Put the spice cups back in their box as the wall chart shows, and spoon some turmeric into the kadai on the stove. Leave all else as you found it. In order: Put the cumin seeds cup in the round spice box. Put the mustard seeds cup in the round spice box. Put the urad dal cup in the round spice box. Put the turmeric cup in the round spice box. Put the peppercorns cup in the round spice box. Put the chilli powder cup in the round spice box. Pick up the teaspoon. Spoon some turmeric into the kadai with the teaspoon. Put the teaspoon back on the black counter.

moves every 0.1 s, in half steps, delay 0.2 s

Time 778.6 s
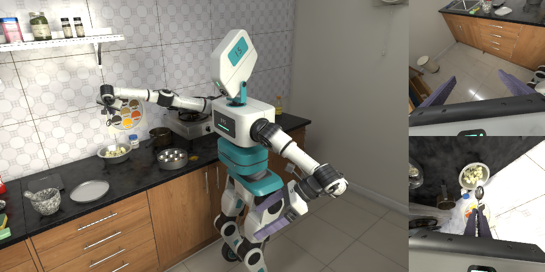C523 R362618624475564572409458505006e442595610 L537656426427568509520508598128e619653473

R527570479487524514500
R527578477487526516500
R528578475486528518500
R525574477486530518500e494520511
R523568478484530517500e493518505
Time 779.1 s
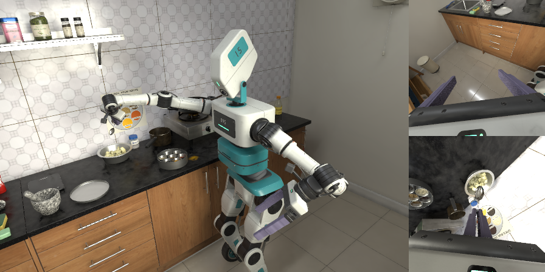C523 R368635619481568570418449527006e439602618 L537656426427568509520508598128e619653473

R519564477484528517500e495514503
R517562479484528517500e496508501
R515556478484528517500e496506499
R510552480484530517500
R506548483484528517500
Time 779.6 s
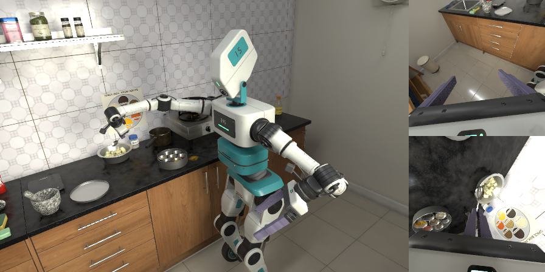C523 R374653613488575565439443554006e438605619 L537656426427568509520508598128e619653473

R504544482486528518500
R501540484486528518500
R497536483486528518500
R495532485486528518500
R495530485484528517500
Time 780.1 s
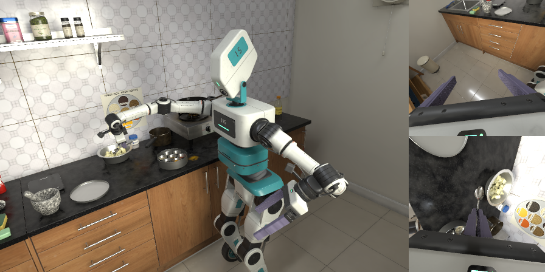C523 R375666608491581557466443575006e437610619 L537656426427568509520508598128e619653473

R493530486486528518500
R493530486486528518500
R493530484486528518500
R493528486486528518500
R493528486486528518500
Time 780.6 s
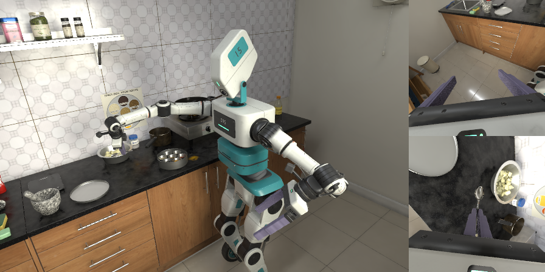C523 R373674604492587548497451587006e437614619 L537656426427568509520508598128e619653473

R493530484484528517500
R493530486484528517500
R493530486486528518500
R493530486486528518500
R493530486486528518500
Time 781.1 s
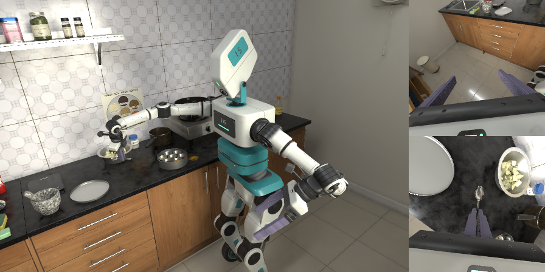C523 R372682600489592539528466589006e436617623 L537656426427568509520508598128e619653473

R491528486486528518500
R491528486486528518500
R491528486486528518500
R491528486486528518500
R493534486487526516500
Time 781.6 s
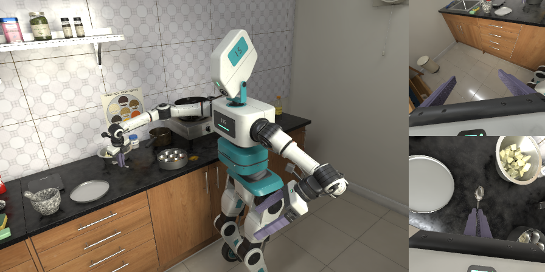C523 R369690596483594531556484581006e436621626 L537656426427568509520508598128e619653473

R494550489487522514500
R493564493492516511500
R497566495495508505500
R498556498
R500540500500500502500
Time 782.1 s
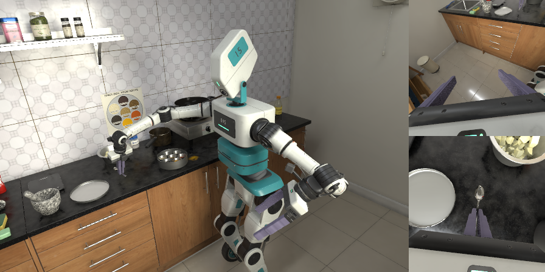C523 R367703593477594525572499569006e436628627 L537656426427568509520508598128e619653473

R500524500
R500512500
hold
hold
R500500500500502500512
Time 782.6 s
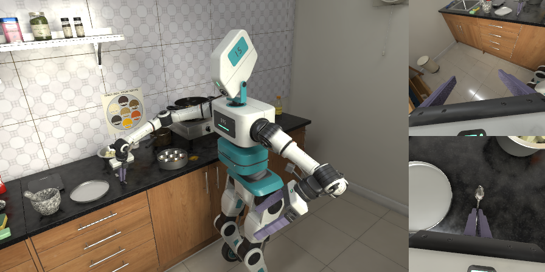C523 R367711593476594525573500569006e437631627 L537656426427568509520508598128e619653473

hold
hold
hold
hold
hold
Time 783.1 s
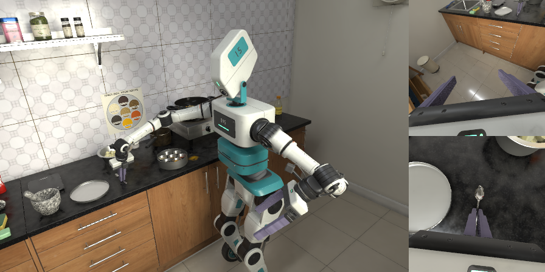C523 R367711593476594525573500568006e437631626 L537656426427568509520508598128e619653473

hold
hold
hold
hold
R502496498
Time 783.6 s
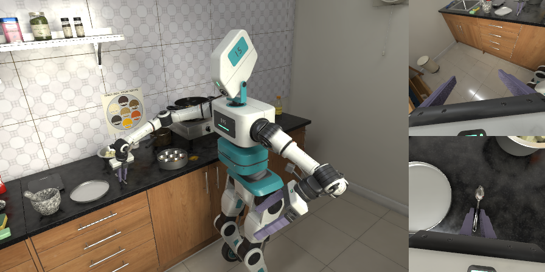C523 R367711593476594525573500568018e437631626 L537656426427568509520508598128e619653473

R503488496
R505474495
R510458490
R520444490500500500540
R534430495500500498540
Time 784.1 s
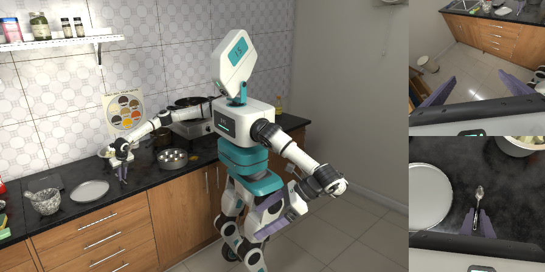C523 R368707592476594525573500568018e436628628 L537656426427568509520508598128e619653473

R548428504500500498540
R562434517500500500540
R570440527500500500540
R571444531500500498540
R571444531501500496540
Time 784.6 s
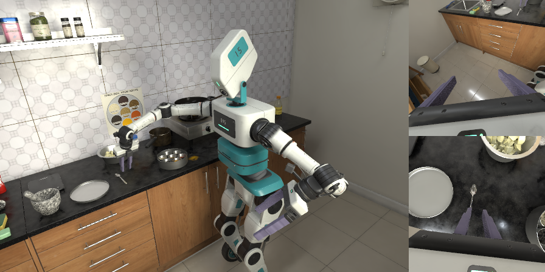C523 R381689593476594525573501568054e437619642 L537656426427568509520508598128e619653473

R572446529501502496540
R564452525500502498526
R552460523
R539470518
R527480510
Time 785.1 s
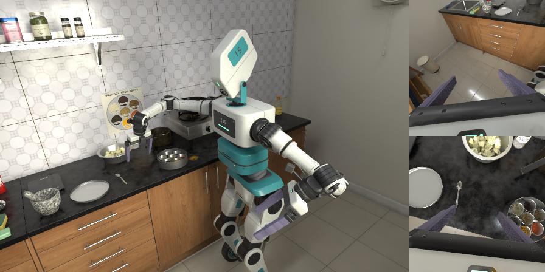C523 R399675601476594524573501568128e441614656 L538656426427568509520508598128e619653473

R513490505
R505496503
hold
hold
hold
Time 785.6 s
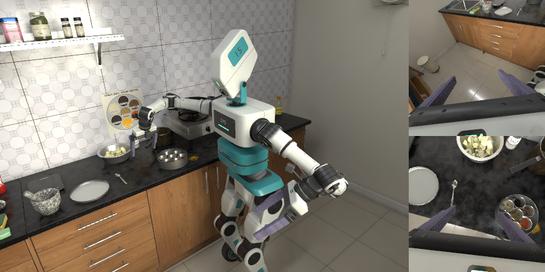C523 R404671603476594525573500568128e442613658 L537656426427568509520508598128e619653473

hold
hold
hold
hold
hold
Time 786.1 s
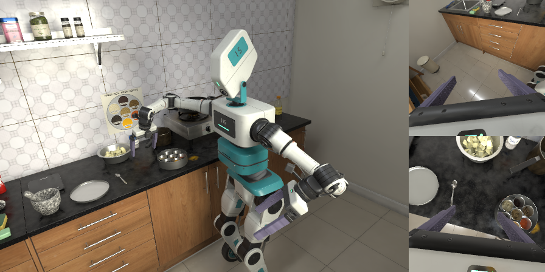C523 R404671603477594525573500568128e442613658 L537656426427568509520508598128e619653473

hold
hold
hold
hold
hold
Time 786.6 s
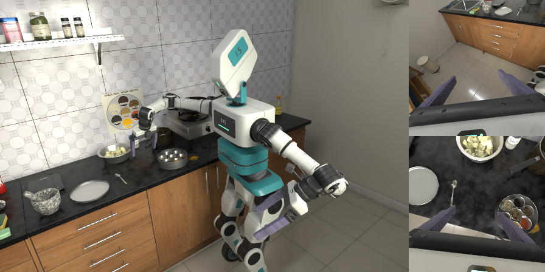C523 R404671603477594525573500568128e442613658 L537656426427568509520508598128e619653473

hold
hold
hold
hold
hold
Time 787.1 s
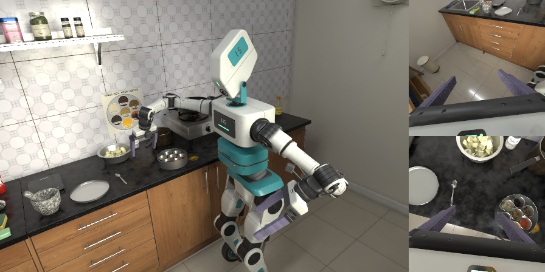C523 R404671603477594525573500568128e442613658 L537656426427568509520508598128e619653473

done
